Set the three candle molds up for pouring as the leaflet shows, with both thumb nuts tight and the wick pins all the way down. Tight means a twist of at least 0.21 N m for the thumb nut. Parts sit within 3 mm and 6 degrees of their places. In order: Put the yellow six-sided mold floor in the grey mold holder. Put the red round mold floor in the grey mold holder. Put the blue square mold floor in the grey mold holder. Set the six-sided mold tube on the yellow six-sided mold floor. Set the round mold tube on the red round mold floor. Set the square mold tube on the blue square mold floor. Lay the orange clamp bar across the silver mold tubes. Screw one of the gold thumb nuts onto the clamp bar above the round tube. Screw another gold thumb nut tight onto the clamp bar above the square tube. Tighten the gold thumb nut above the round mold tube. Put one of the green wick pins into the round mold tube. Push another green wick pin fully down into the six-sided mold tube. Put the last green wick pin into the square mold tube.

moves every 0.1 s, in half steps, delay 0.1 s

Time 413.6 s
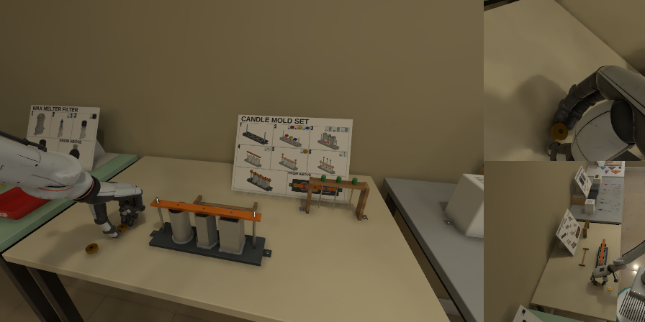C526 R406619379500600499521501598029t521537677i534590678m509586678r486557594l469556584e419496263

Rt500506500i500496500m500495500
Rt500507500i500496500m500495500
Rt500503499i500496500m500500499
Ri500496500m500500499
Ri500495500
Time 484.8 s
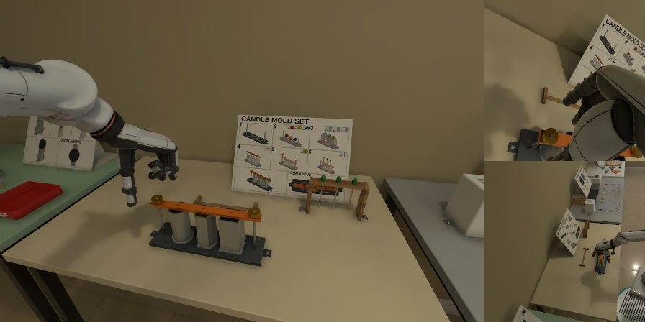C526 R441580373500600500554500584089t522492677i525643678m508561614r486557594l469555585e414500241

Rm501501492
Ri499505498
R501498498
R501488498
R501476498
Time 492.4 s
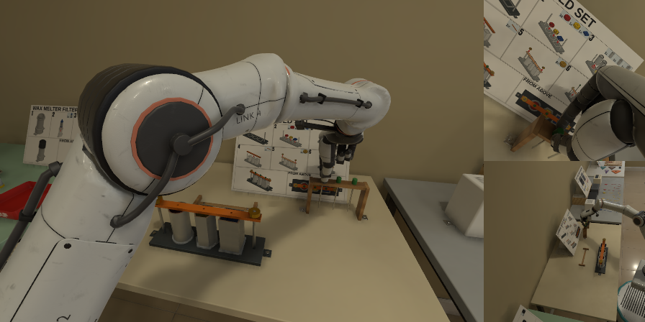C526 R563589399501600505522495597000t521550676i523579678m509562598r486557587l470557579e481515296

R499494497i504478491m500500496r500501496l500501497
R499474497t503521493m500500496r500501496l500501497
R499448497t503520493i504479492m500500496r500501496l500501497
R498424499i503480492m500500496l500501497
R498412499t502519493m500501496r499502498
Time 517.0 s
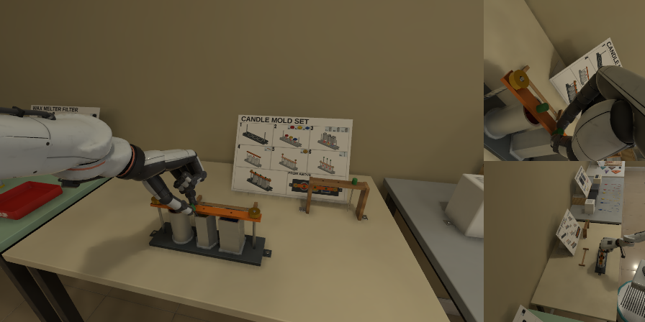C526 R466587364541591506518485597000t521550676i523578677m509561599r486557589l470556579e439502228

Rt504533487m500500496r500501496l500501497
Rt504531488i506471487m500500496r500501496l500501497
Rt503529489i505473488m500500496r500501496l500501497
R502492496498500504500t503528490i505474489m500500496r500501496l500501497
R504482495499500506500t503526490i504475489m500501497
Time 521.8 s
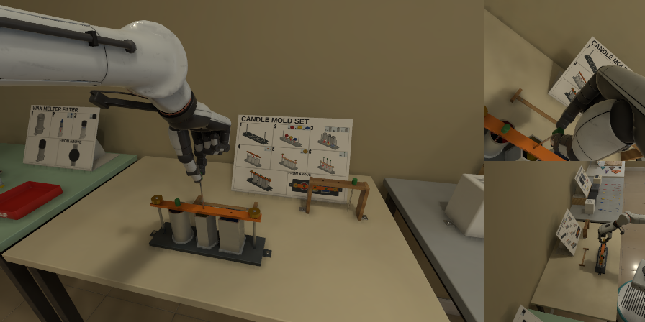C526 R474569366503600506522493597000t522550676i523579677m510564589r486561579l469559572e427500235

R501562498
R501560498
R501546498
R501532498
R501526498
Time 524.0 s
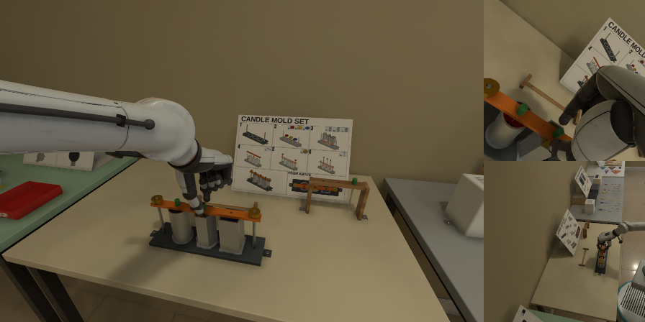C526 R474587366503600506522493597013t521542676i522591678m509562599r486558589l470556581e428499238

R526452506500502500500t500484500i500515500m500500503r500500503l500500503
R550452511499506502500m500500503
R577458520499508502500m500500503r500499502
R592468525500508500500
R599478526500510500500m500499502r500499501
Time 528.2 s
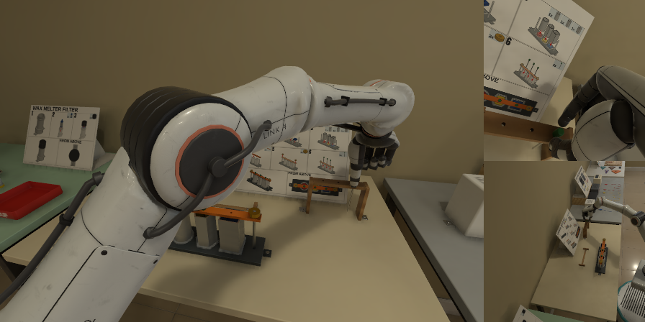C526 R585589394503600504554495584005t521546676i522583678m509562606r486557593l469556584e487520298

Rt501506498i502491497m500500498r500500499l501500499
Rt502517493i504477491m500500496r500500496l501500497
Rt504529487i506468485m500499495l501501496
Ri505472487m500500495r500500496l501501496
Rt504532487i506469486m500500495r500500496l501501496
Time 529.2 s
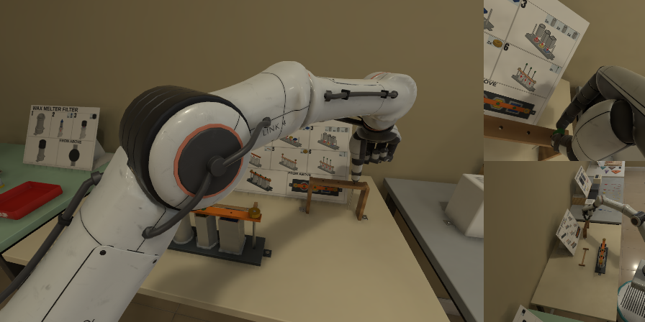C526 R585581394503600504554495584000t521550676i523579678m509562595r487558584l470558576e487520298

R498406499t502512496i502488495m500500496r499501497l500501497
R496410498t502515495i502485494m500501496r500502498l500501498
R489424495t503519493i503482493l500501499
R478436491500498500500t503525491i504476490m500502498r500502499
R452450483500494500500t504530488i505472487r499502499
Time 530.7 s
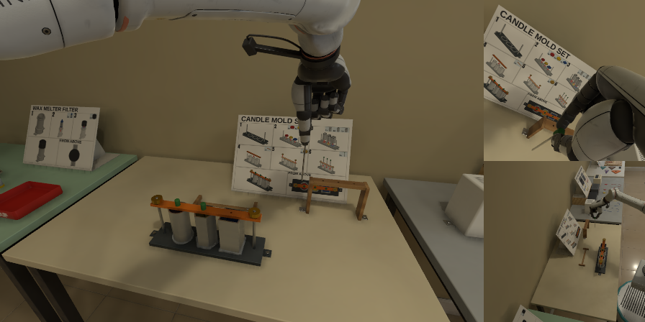C526 R534548376504600504538495593000t521551675i525579678m509564589r485561579l469560572e447496269

R399506462496488503500t505527490
R400510462498488504500
R402514463498490504500
R406520465496490503500t506526490i505474488
R413528469497490501500t506525491i505474489
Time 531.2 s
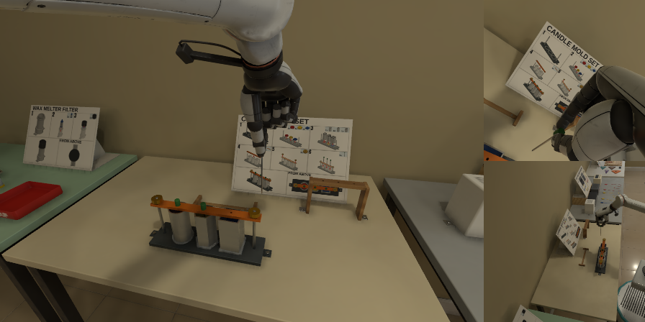C526 R506551366504600503528496596000t520551675i523579678m509564588r485561579l469560572e431496252

R434536476497492501500i505475489
R461536485498494504500
R483524494498496504500i500474488
Rt506522492i499477490
Rt506524491i500475489
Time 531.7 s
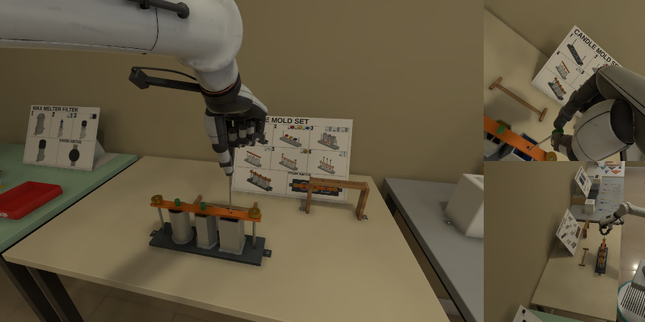C526 R493559362504600502522497597000t521551675i526579678m509564589r485561579l469560572e426498245

hold
Rt506525491i503476490
Rt504518494i502482493r500501499
R503500499t503511497i500489496m500500499l500500499
Rt502510497i500490496
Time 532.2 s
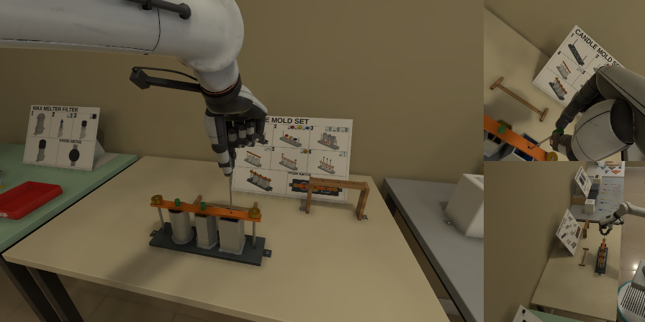C526 R493559362503600502522497597000t524550676i523579678m509564588r485561579l469560572e426498245

Rm500499500
Rt501512496m500500501l501500501
Rt501513496i502487496
Rt501515495i503485495
R500500500t501516495i503483494
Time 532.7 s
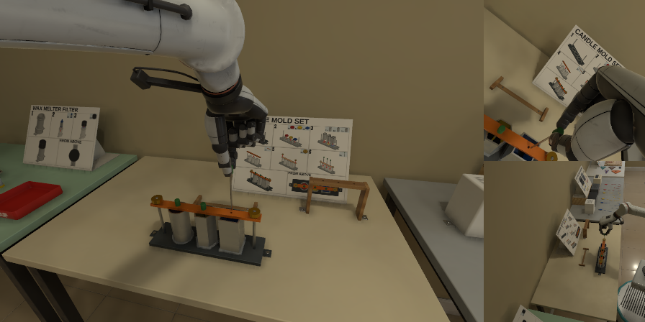C526 R494559362503600502522497597001t525550676i523580678m509564589r486562579l468560572e426498245

R496504500501500498500t500517494i503482493
R493504501t500518494
R496504500501500498500i503481493
Rt500519494i503480493
hold
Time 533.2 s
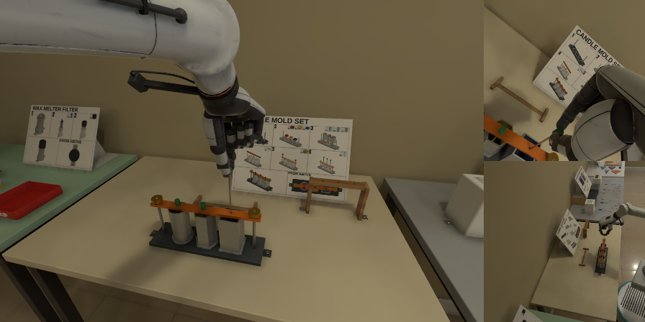C526 R493560362504600502522497597000t524550676i523579678m509564589r486562579l469560572e426498244

Rt501520493i504479492
hold
Rt500519493i503480492
R500500500
R498502499
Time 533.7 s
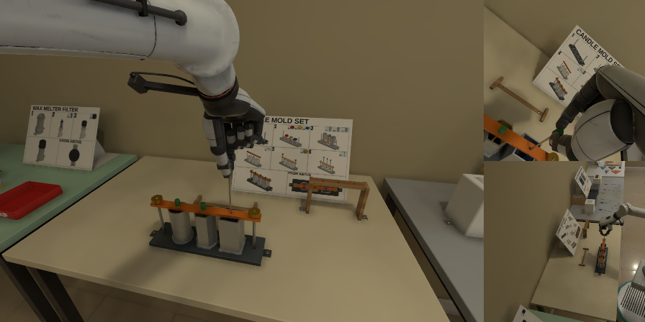C526 R493560362504600502522497597000t524550676i523579678m509564589r486562579l468560572e426498244

R498504499
R500504500
R500506500t500520493i504479491
R501508498
R501508498t500521493i504478491
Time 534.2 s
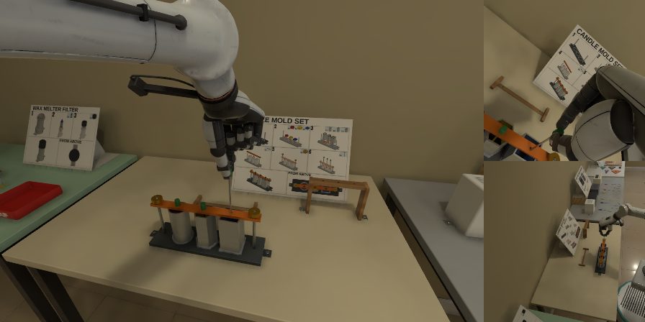C526 R493561362504600503522497597000t524550676i523579678m509564589r486562579l468560572e426498244

Rt501526491i505474489
Rt501529489i505470487
Ri503470486
Rt505527490i498470486
R501502498t510525491i502472487
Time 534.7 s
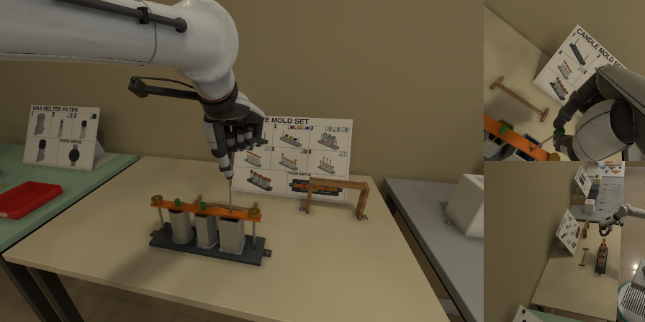C526 R493562362504600503522496597000t516552675i524578678m509564589r486562579l469560572e426498244

R501494498t511525491i505474488
R502490501t510523492i504476490
R506490505t507517494i503482493m500500499
R508494506t505510497i502489496l500500499
Rt503508498i501492498
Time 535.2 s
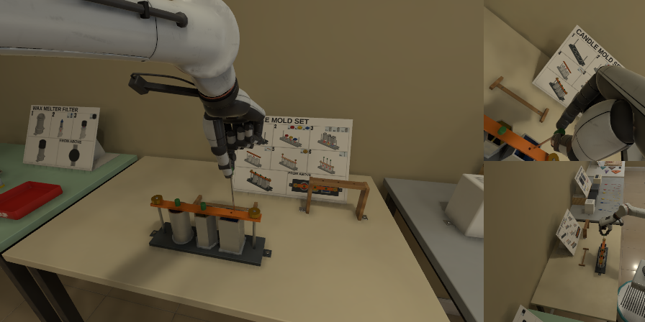C526 R493560363504600502522497597000t522550676i523579678m509564588r486562579l468560572e427498245

Rt502510497i501491497l501500500
Rt502511497i502490497
Rt501512497i502488496m500500501
R497500496
R491500496
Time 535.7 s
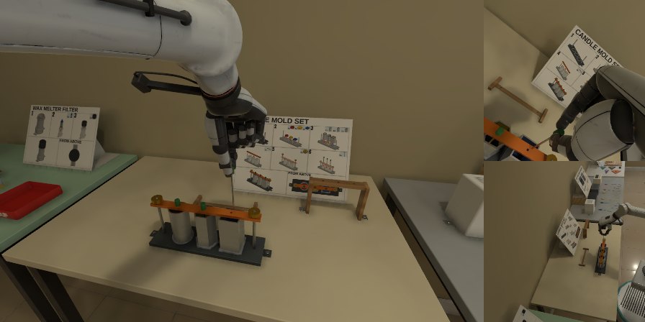C526 R494560363504600502522497597001t524550676i523579678m510564588r486562579l469560572e427498245

R489500495
R493500496t500510497
R496500498i501489496
hold
hold
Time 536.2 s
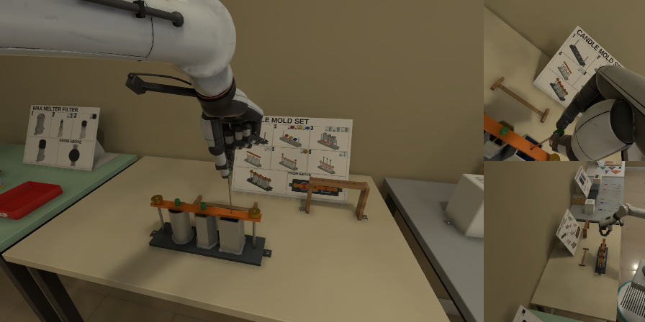C526 R492561362504600502522497597001t523550676i523579678m510564589r486562579l469560572e426498244

R499502497
R499504497
R501508498
R501510498
R501508498
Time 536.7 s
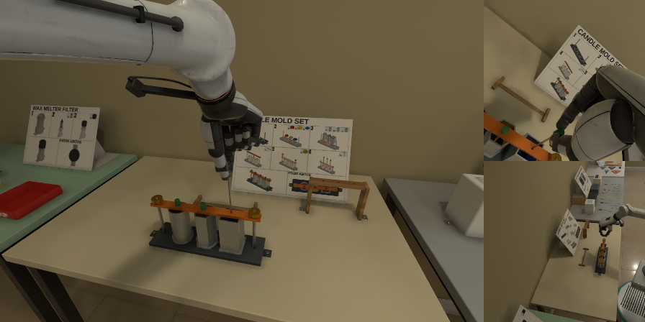C526 R492562362504600502522497597001t523550676i523579678m510564589r486562579l469560572e426498243

hold
hold
R501520498
R503544499502500501500
R503558499t499511497i502488496
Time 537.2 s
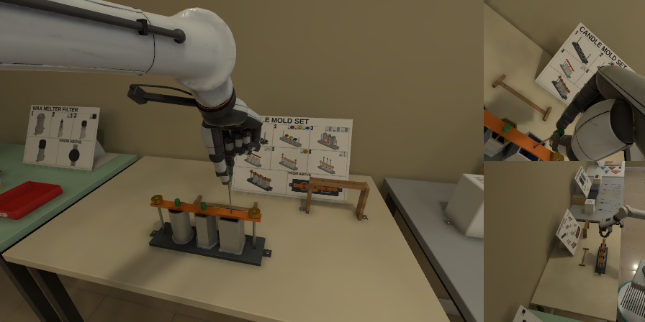C526 R492567362504600503522496597001t523550676i523579678m510564589r486562579l469560572e426498244

R503562499501500503500
R504560497t500514496i503485495
R504556497502500501500t500511497i502488496
R501546498t501514496i502486495
R501534498t501511497i501488496
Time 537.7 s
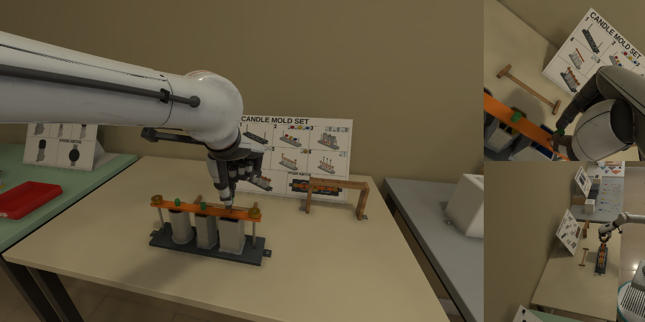C526 R492583362502600503522496597001t521550676i523579678m510564589r486562579l469560572e427497246

R501526498502500501500t502513496i502486495
R501522498t502509497i502490497
R501512498
hold
hold
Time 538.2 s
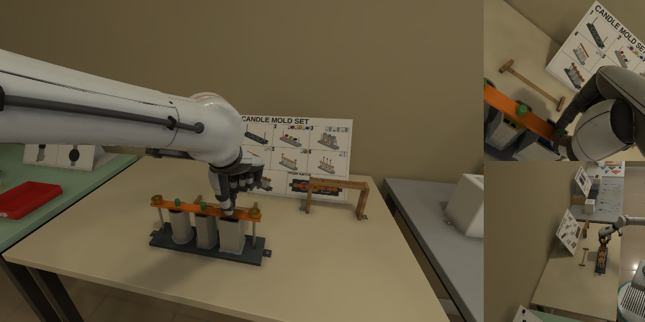C526 R492588362502600504522496597001t522549676i523579678m510564589r486562579l469560572e428497247

hold
R501502498t500505499i500495499
Rt500501500i499500500l500500501
Rt500499500i500501500l500500501
R500500500t500498500i500502500l501500500
Rt500498500i500502500l501500500
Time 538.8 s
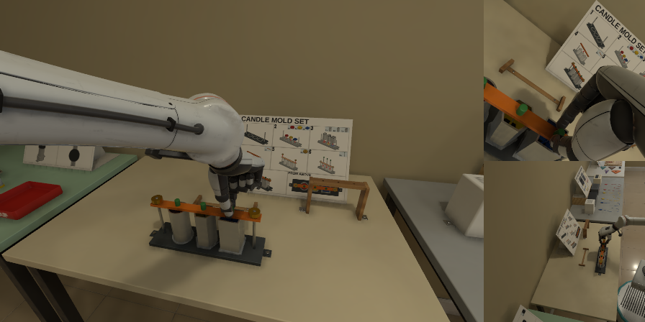C526 R492588362502600504522496597004t522547676i523581679m510565589r486562579l468560572e428497247

R500496500t500497500i500503500
R501480498t500492500i499511499m500497504r500498505l501497503
R501460498t500487500i499516499m500499505l500498503
R501438498t500483500i499519500m499498510r500497510l500498506
R500422500i499513500r500499506l501499504
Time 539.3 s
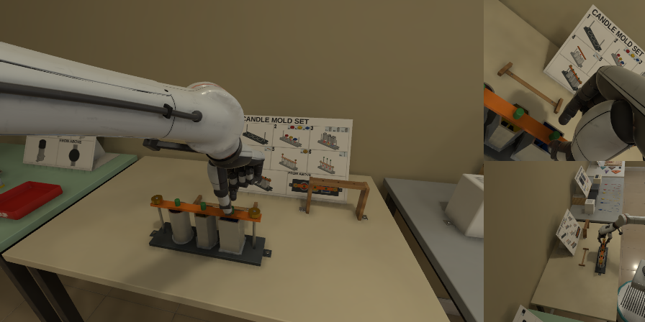C526 R492580362502600504522495597025t521534676i522597678m509563595r486559585l468558576e427498245

R500416500t500495500m500500504r500500505l502497505
R500420500m500500503r500500503l502498505
R501434498m500500503r500500503l501498504
R501452498m500500506r500500503l500500503
R500474500m500500503r500499502
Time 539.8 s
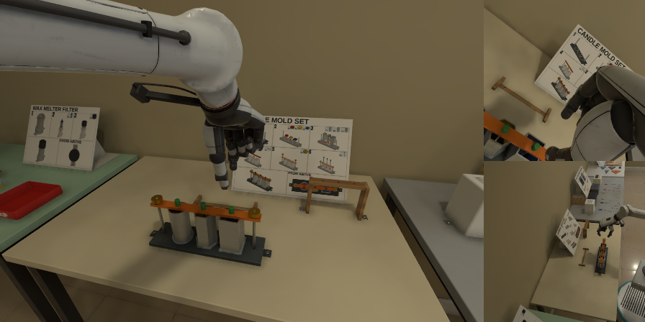C526 R492561362502600504522495597033t521529676i521604678m509562603r486559592l470554583e425498244

Rm500500503l500501502
Rr500499501
hold
hold
hold
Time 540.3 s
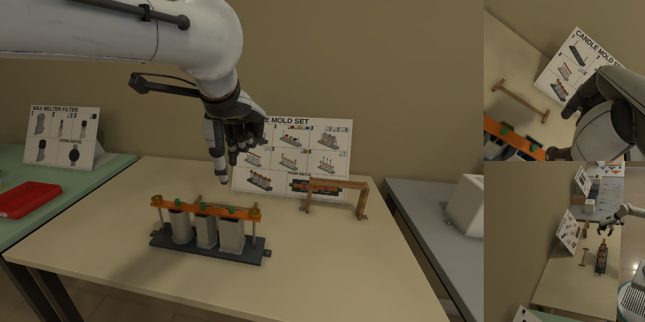C526 R492561362502600504522496597033t521529676i521604678m509562605r486557594l469555585e426498244

hold
hold
hold
hold
hold
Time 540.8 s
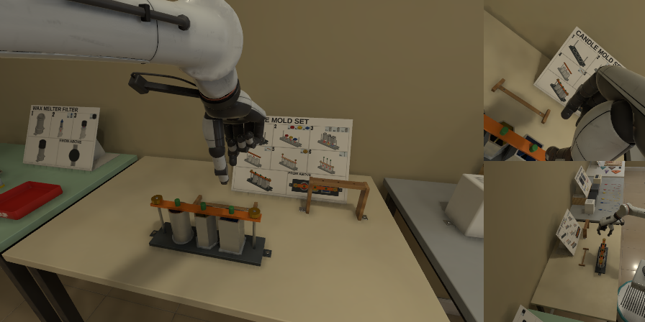C526 R492561362502600504522496597033t521529676i521604678m509562605r486557594l469555585e426498244

done
